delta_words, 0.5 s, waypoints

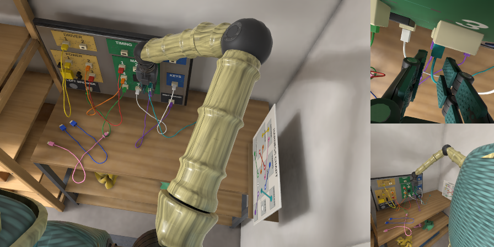R -85 974 767, 1 100 8, 99 0 -13, 27. Camera 1954, 7 85 52, 100 -8 0

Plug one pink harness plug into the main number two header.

R left 29 up 17 near 83 tipaway 0 open 3
